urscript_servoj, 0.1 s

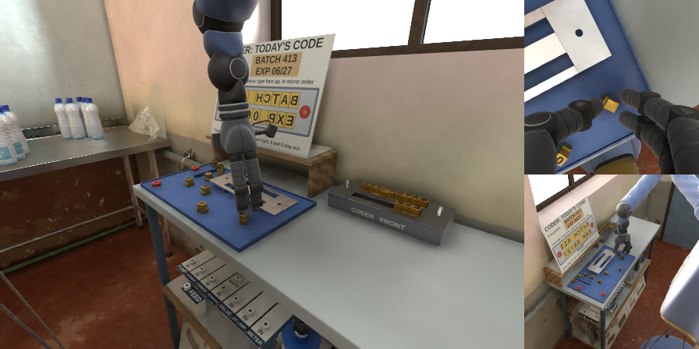R joints 113 33 -124 127 -69 1 -68, 602 -185 61, 3 -11 -99, -41 -91 9, 19, tips 0 -21 177, 15 20 178, -15 20 178. Torso joints 638. Base. Camera 313 -606 320, 58 73 -36, 78 -63 -2
servoj([1.9724, 0.5829, -2.1636, 2.2131, -1.1976, 0.0249, -1.1815])
rq_move(224)
set_thumb([0.000, -0.021, 0.177])
set_index([0.015, 0.020, 0.178])
set_middle([-0.015, 0.020, 0.178])
set_torso([0.638])
set_base([0.000, 0.000, 0.0000])

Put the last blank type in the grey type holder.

servoj([1.9687, 0.5851, -2.1653, 2.2120, -1.1959, 0.0208, -1.1816])
rq_move(225)
set_base([0.000, 0.000, 0.0001])
